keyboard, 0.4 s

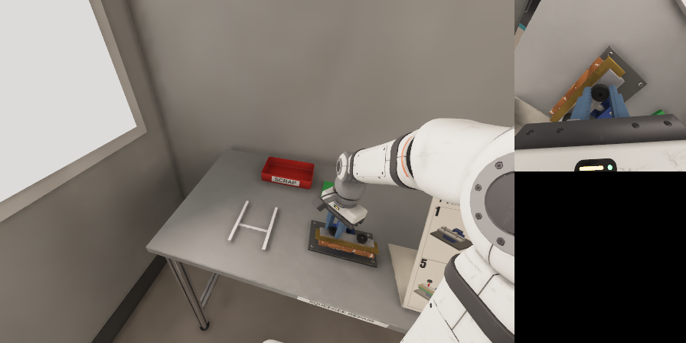R 225 500 379, 0 100 -1, -51 1 86, 27. Camera 590, 0 60 80, 100 0 0

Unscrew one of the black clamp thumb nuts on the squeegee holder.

> q31 z10
